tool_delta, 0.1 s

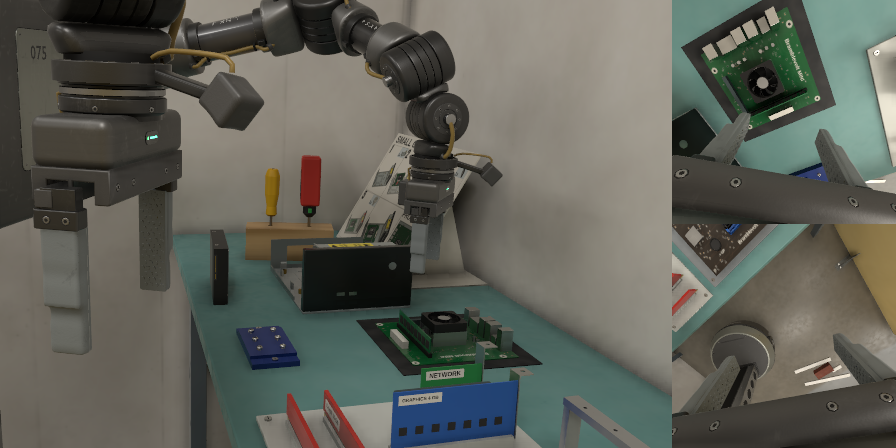R -135 152 435, 0 100 0, -15 0 -99, 110. L 146 267 1007, -1 100 0, -37 0 -93, 77. Base. Camera 411, 1 21 98, 100 -4 0

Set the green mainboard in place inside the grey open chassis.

R500500500 L514479524500501463500 B500500500
